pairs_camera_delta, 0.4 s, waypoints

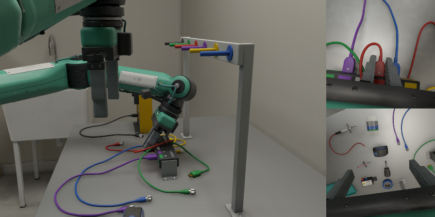R -95 -14 500, 1 96 26, -1 -26 96, 110. L -51 116 886, -52 84 14, -13 -24 96, 19. Camera 400, -1 -96 -27

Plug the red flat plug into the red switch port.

R: position x=+0 y=+0 z=+0 rotation rx=+0.1 ry=+0.0 rz=-0.1 | L: position x=-1 y=+0 z=-1 rotation rx=-0.2 ry=+0.1 rz=+0.0 grip=-19
